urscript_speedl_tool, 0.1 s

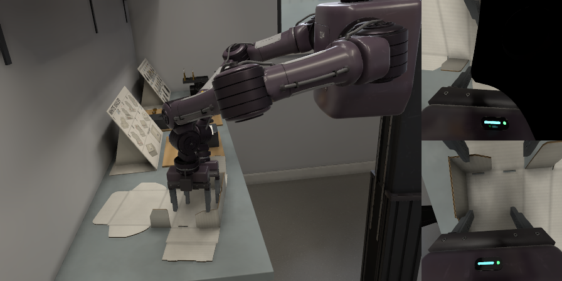R -75 582 937, -2 94 -35, -100 1 9, 84. L -100 541 836, -2 100 1, 99 2 -12, 84. Base. Camera 1476, -3 38 92, 100 8 0

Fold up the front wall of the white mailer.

speedl(in_tool([0.074, -0.052, -0.152, 0.01, -0.21, 0.10]), a=5) # right
rq_move(19) # right
speedl(in_tool([0.000, 0.000, 0.000, 0.00, 0.00, 0.00]), a=5) # left
rq_move(62) # left
set_base([0.000, 0.000, 0.00])
